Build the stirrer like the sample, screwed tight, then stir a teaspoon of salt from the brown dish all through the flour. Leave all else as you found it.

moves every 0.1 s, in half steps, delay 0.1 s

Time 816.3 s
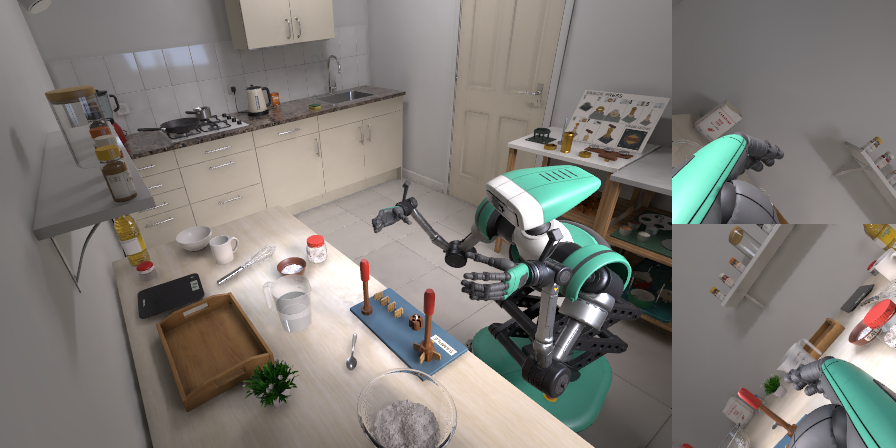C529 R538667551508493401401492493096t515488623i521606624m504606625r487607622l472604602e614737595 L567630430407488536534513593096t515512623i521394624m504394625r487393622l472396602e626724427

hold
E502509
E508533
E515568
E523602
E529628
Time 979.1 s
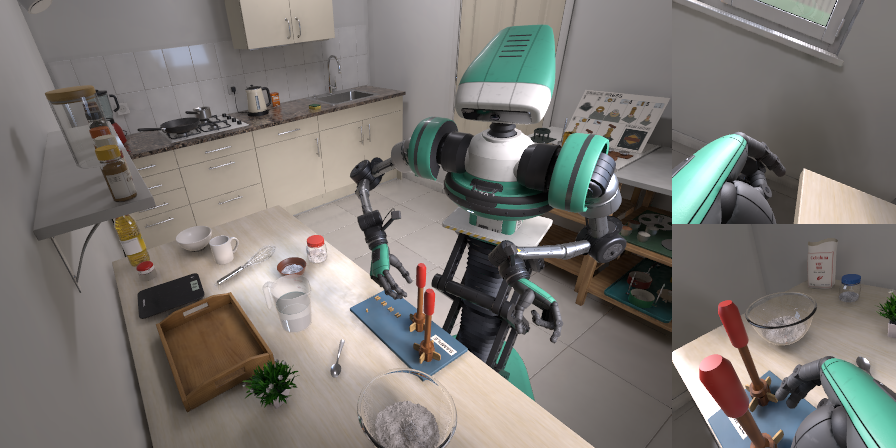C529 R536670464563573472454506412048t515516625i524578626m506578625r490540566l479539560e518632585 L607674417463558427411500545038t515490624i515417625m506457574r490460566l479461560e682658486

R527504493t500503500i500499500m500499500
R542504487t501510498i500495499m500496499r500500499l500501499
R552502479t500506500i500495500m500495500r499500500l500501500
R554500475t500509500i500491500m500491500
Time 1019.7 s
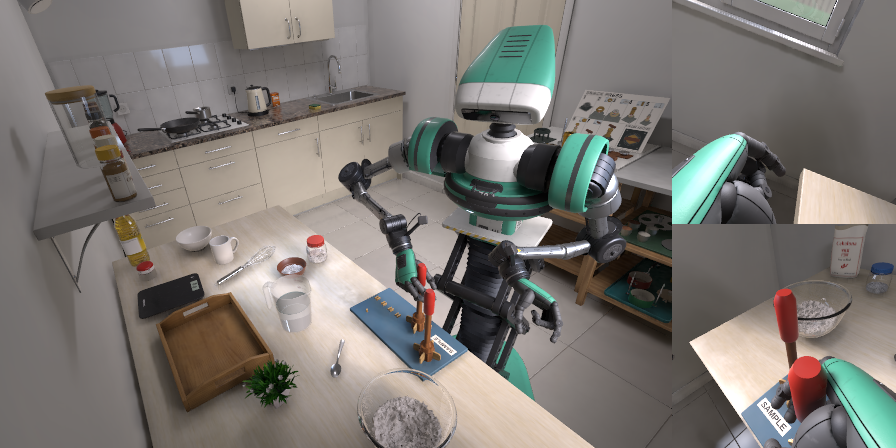C529 R554671458563575481459512410033t514518623i525569626m504563624r490541561l478540555e507628571 L607674417463558427411500545038t515490624i515417625m506457574r490460566l479461560e682658486

R496500501t500499501i499508500m501513502l501499504
R489498505t500492500i499512500m501517501r500500502
R478498511t501491500i499511499r500501501
R467496516r500501501
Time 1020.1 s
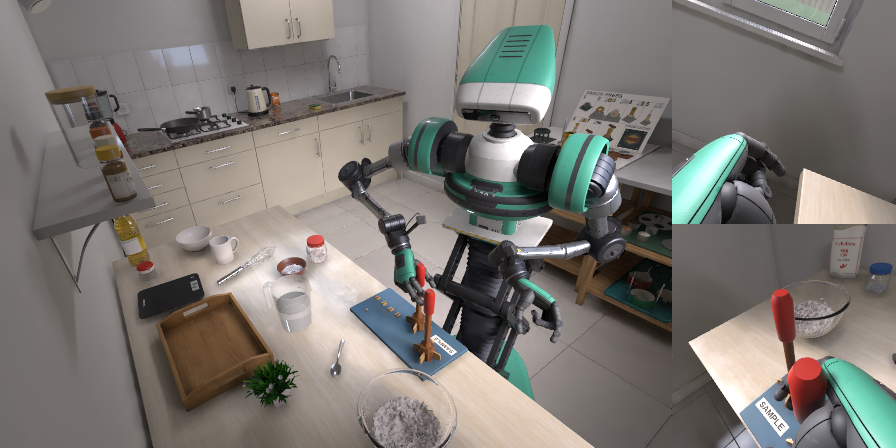C529 R553671458564575481459512410050t514514624i525579626m505580626r490539565l479539559e507628572 L607674417463558427411500545038t515490624i515417625m506457574r490460566l479461560e682658486

R455490523t501498501m501502500r500501501
R441478531
R432466535
R424458538500502500500
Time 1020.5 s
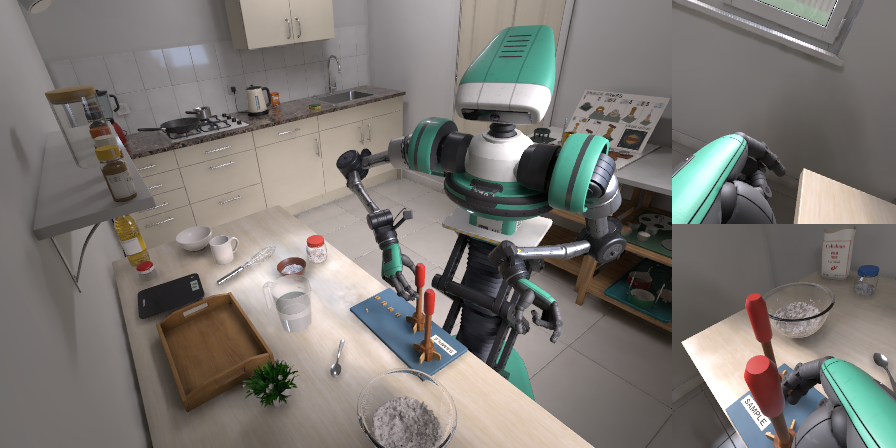C529 R543668464563575481459512410059t515510624i524584625m506584626r490540566l479539560e505619577 L607674417463558427411500545038t515490624i515417625m506457574r490460566l479461560e682658486

R432462535
R447470526
R469480515
hold
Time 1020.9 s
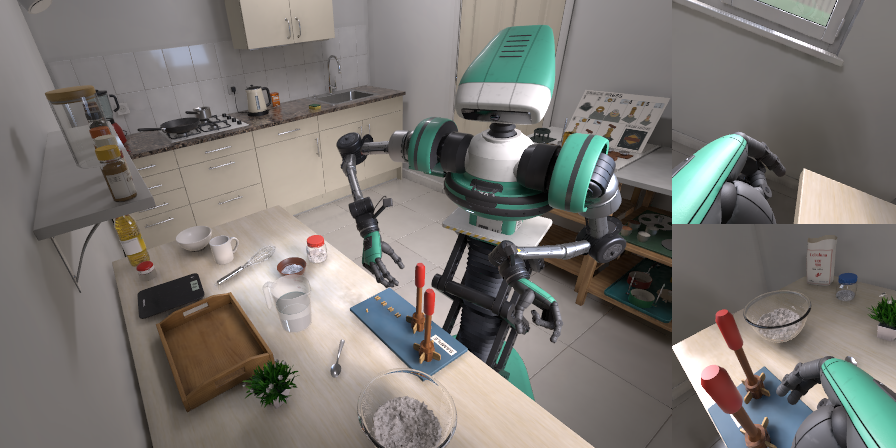C529 R531662470563575480458512410058t515510625i524584625m506584626r490540566l479539560e506605585 L607673417463558427411500545038t515490624i515417625m506457574r490460566l479461560e682658486

hold
hold
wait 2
R500502503
hold
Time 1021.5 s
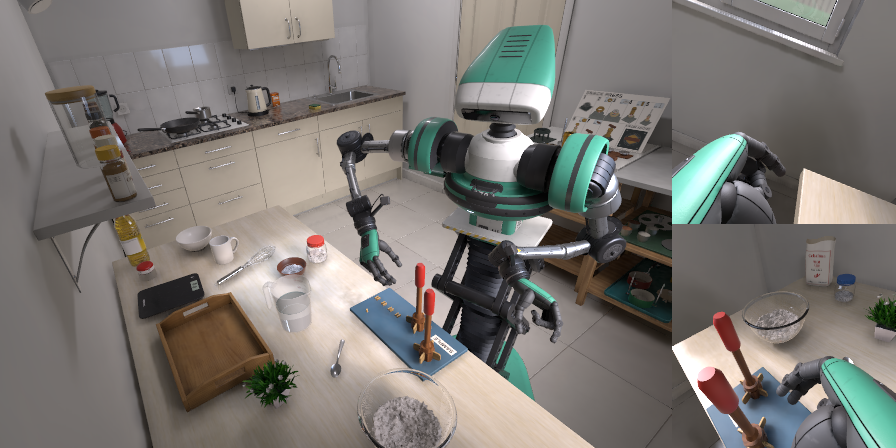C529 R530661470563575480458512410058t515510625i524584625m506584626r490540566l479539560e506603585 L607674417463558427411500545038t515490624i515417625m506457574r490460566l479461560e682658486

hold
hold
hold
hold
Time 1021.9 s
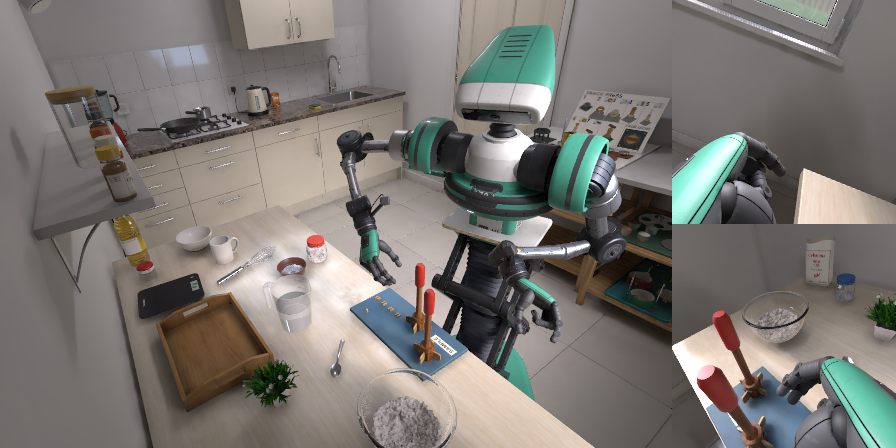C529 R530661471563575480458512410058t515510625i524584625m506584626r490540566l479539560e507603586 L607674417463558427411500545038t515490624i515417625m506457574r490460566l479461560e682658486

hold
hold
hold
hold
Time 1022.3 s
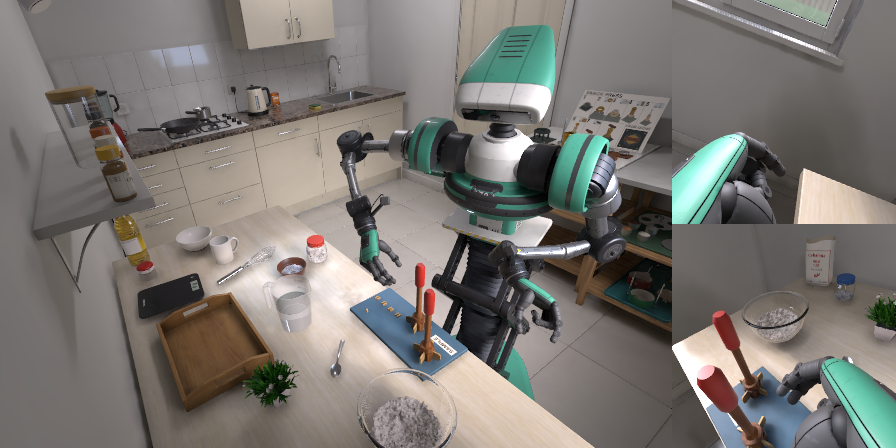C529 R530661471563575480458512410058t515510625i524584625m506584626r490540566l479539560e506603586 L607674417463558427411500545038t515490624i515417625m506457574r490460566l479461560e682658486

done
